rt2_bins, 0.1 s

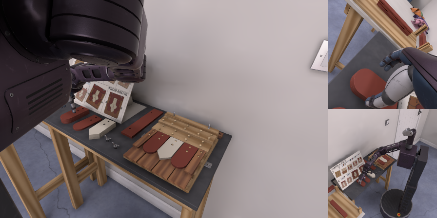R 461 221 60, -1 0 -100, 37 93 0, 62, tips 12 2 105, 20 77 105, 5 76 106, -8 34 55, -18 33 50. Base. Camera -153 -272 475, 86 11 -50, 16 -98 6

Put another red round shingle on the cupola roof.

0 128 128 128 128 128 128 57 128 128 128 128 128 128 128 128 128 128 128 128 128 128 128 128 128 128
